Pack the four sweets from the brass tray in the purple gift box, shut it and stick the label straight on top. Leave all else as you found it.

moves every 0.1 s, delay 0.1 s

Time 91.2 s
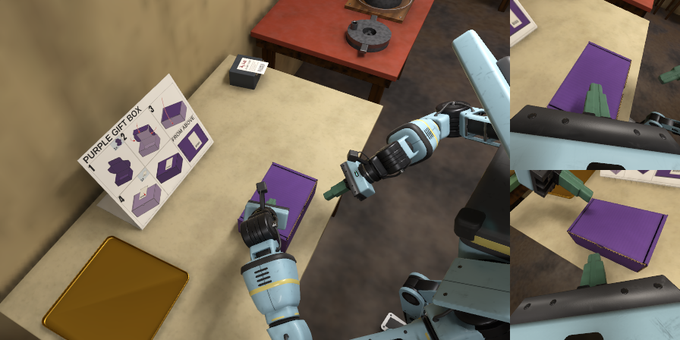C553 R554740407425564483478500598000e655716465 L515738402517563576597500477000e532713289

B504492510
B507488516
B509483521
B511479526
L500500501 B514476531
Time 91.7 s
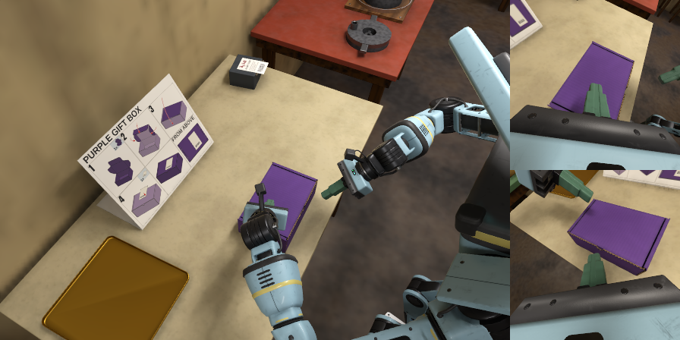C553 R552740408426564480474500597000e650716470 L513738401514563577598500482000e535713289

B516473535
B517470538
B518468540
B519467543
B520465545
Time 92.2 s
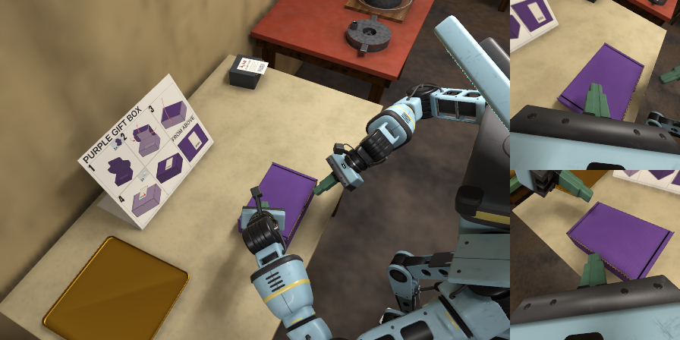C553 R547740412429564470461500592000e635716486 L509738400503563578600500495000e546713291

B521464547
B522463547
B521464547
B521464547
B520465545
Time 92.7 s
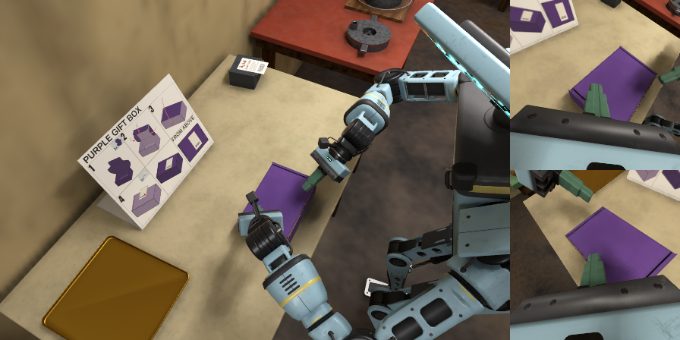C553 R539740415436564458445500584000e613716504 L503738396489563577599500513000e559713296

B519467543
B518469541
B517471537
B515474533
B513477529
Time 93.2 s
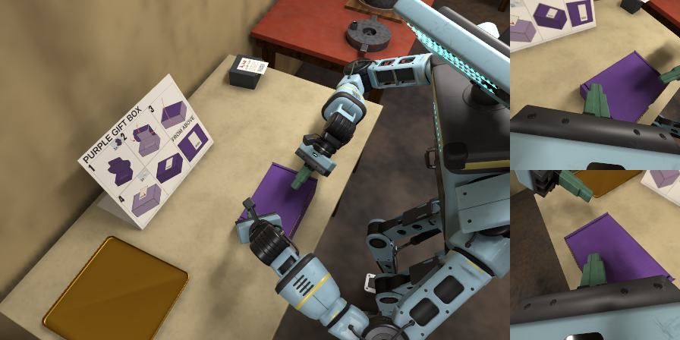C553 R531740416443564448433500574000e590716516 L499738392477563574596500529000e570713302

B511481525
B508484520
B506488515
B504493509
B502497504
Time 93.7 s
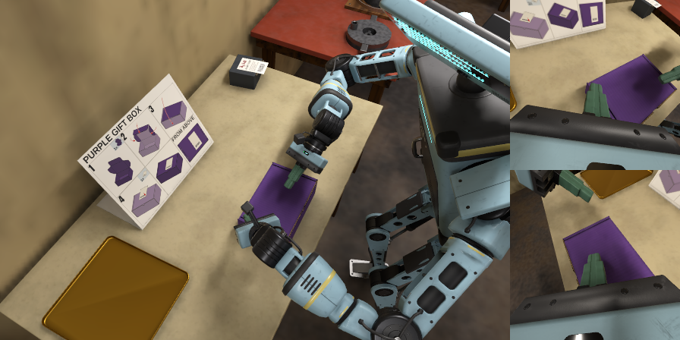C553 R527740416448564443426500568000e577716521 L497738389471563572593500537000e576713306

hold
hold
hold
hold
hold
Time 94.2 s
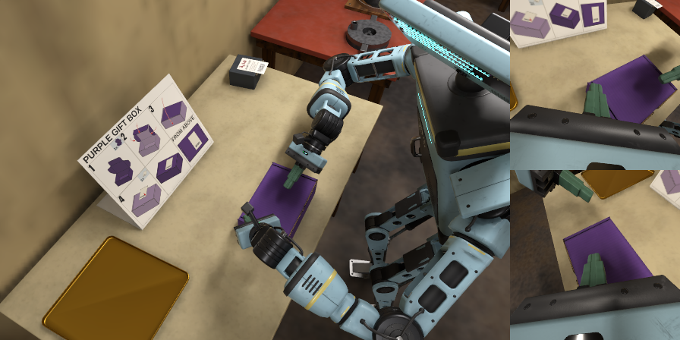C553 R527740416449564443426500567000e575716521 L497738389470563572593500538000e576713306

hold
R494499514495504498510
R488498529490507495511
R485499538488509494500
R484498540487510494506
R483498541486510493500e523494530
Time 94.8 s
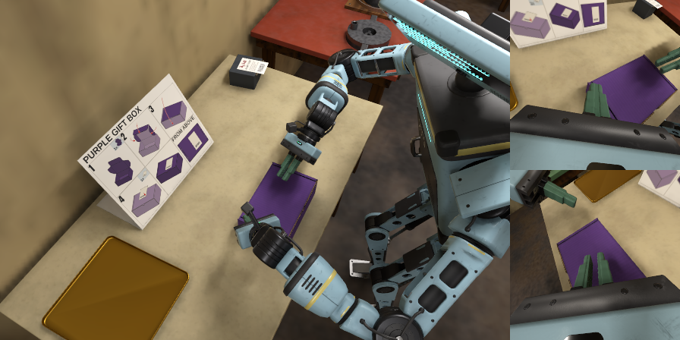C553 R522740426447560441433513573011e582716529 L497738389470563572593500538000e576713306

R483498541486510493507e521491527
R483498542486511493500e521491524
R484498542486511493504
R486499543487510494500
R488499544486510494504
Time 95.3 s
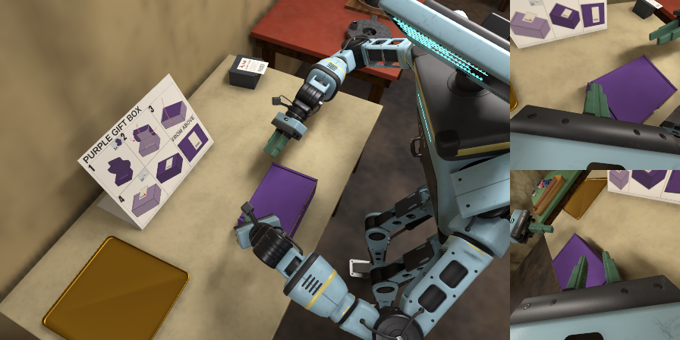C553 R513739449442552437452541578028e594712544 L497738389470563572593500538000e576713306

R491499545486511493500
R493499546486511493503e521483520
R497499547486510493500
R500500548487510493500
R503501549487511493500
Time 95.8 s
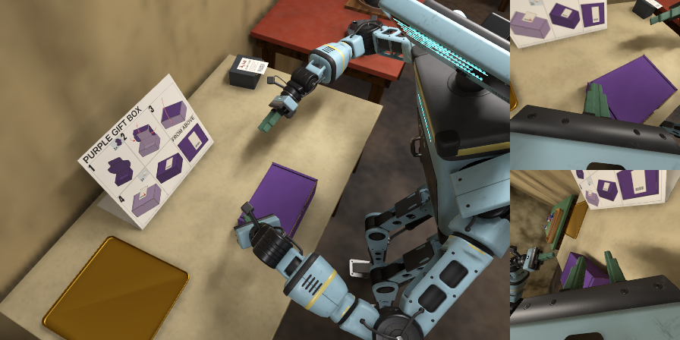C553 R508738474436543436474566571035e606704555 L497738389470563572593500538000e576713306

R505500550486511494500e530496511
R509501551486510494500e533501509
R511502552486510493500e533501507
R511501551486510493500
R512501552486510493500
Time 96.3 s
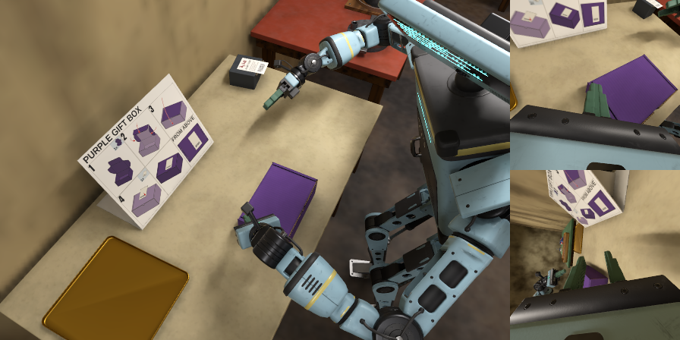C553 R512739502428536440497584554035e622701561 L497738389470563572593500538000e576713306

R512503551486510493500
R511502552486510493500
R511502552486510494500
R512501553486511494500
R512502552486511493500
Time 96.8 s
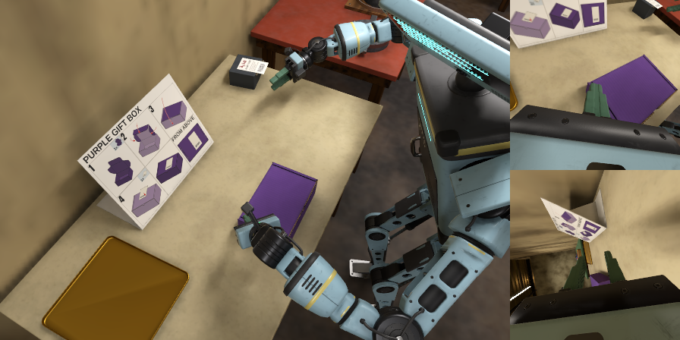C553 R519740532421531446517594529035e636700563 L497738389470563572593500538000e576712306

R512502552486510493500
R512503553486510493500
R511503551487510493500
R508502540490508495500
R506501528493506496500
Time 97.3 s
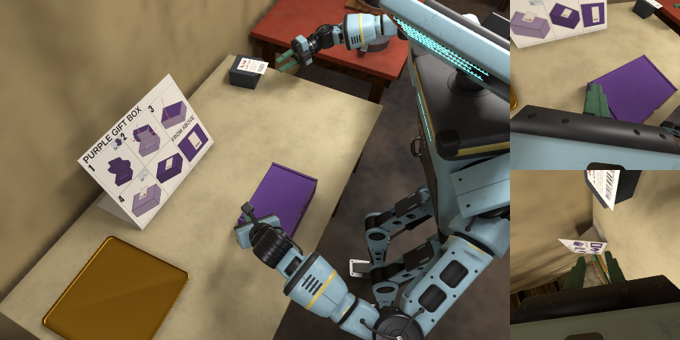C553 R526741561415529455532595499035e640697564 L497738389470563572593500538000e576712306

R504501517495504498500
R502501510498502499500
R501501504499501499500
R500500501
hold
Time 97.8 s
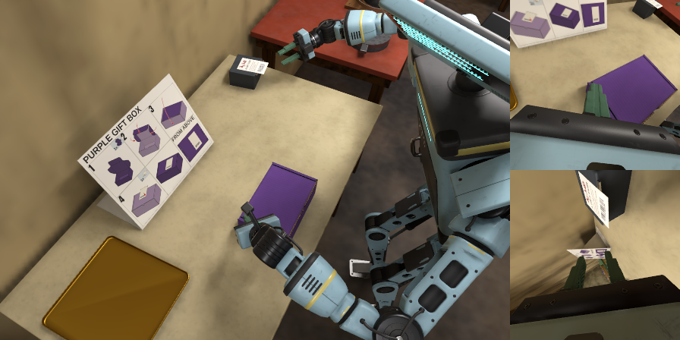C553 R528742570414529458536593489035e640696564 L497738389470563572593500538000e576712306

hold
R493513504
R487526509500501500500
R482533510
R481532510500502500500
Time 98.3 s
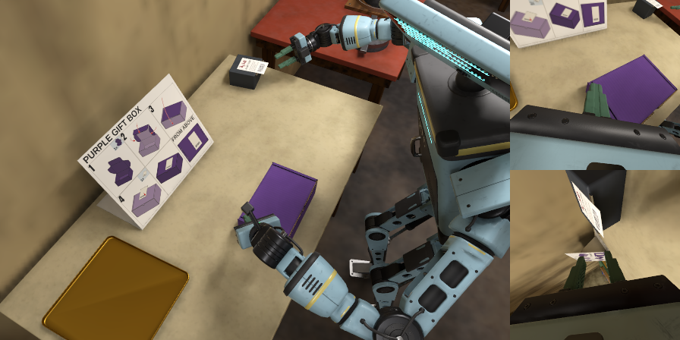C553 R524749572413529459536593489035e636702562 L497738389470563572593500538000e576712306

R480523509
R480511508
R480503507
R483499506
R490498503
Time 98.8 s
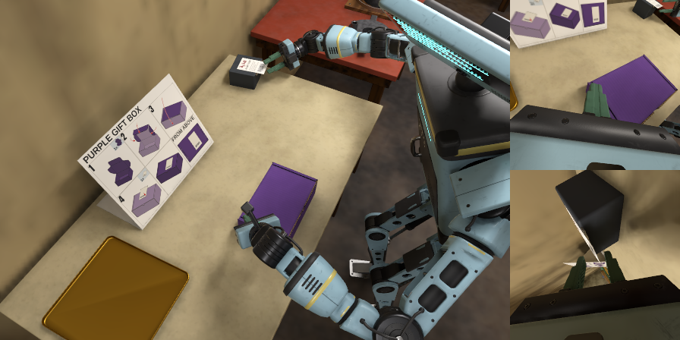C553 R513757576413528460536593488035e619713555 L497738389470563572593500538000e576712306

R497499501
hold
R501500501500500500465
hold
hold
